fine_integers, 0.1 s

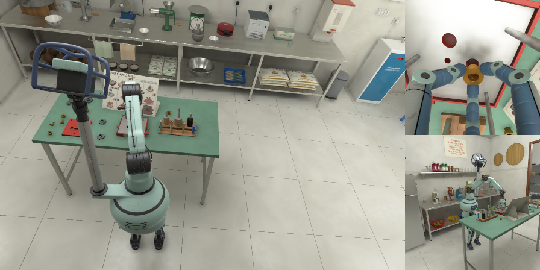R 553 131 63, 0 0 -100, 92 -39 0, 23, tips 0 -19 146, 18 10 146, -17 10 146. Base. Camera -846 -185 1437, 68 -10 -73, -3 -99 11
55312,13147,6273,26210,17280,-43,2335,0,-1864,14597,1811,989,14621,-1685,1030,14602,0,0,0

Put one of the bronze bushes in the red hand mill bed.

55231,13090,5972,26210,17281,-43,837,0,-564,13997,11,89,13721,-185,-70,13702,-12,-14,1
